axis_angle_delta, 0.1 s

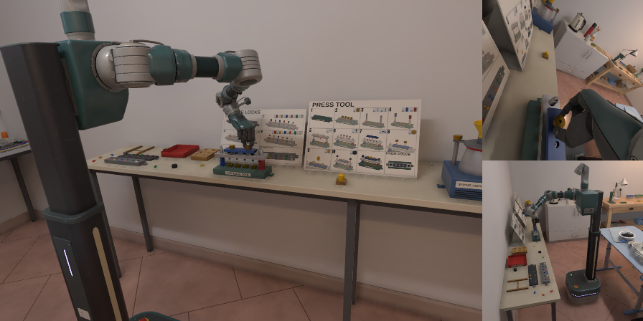R 536 -254 129, 1 -1 -100, -47 -88 1, 9, tips 15 29 124, 15 63 125, 7 44 64, -10 41 57, -21 41 52. Base. Camera -549 -750 457, 85 42 -31, 42 -91 -8

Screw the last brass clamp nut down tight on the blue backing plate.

position: -0.1 -0.1 0.0; rotation: 0.00 0.00 -1.00 30.5; gripper: 0.0; thumb: 0.2 1.6 -0.5; index: 0.2 -1.4 -0.4; middle: 0.0 0.0 -0.1; ring: 0.0 0.0 0.0; little: 0.0 0.0 -0.1
base: 0.0 0.0 0.0
